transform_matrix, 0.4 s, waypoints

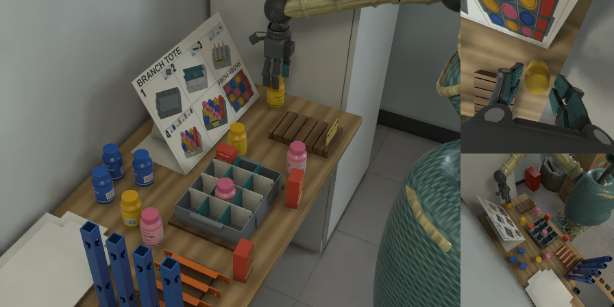R 838 -30 103, -1 0 -100, 55 -83 -1, 61. Base. Camera -461 813 1187, 66 -34 -67, -47 -88 -1
matrix: 0.834 0.551 -0.009 0.838 0.551 -0.834 0.002 -0.030 -0.006 -0.007 -1.000 0.103; gripper: 0.061
base: 0.000 0.000 0.000

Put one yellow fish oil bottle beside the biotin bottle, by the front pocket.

matrix: 0.835 0.551 -0.005 0.838 0.551 -0.834 0.011 -0.029 0.002 -0.012 -1.000 0.103; gripper: 0.035
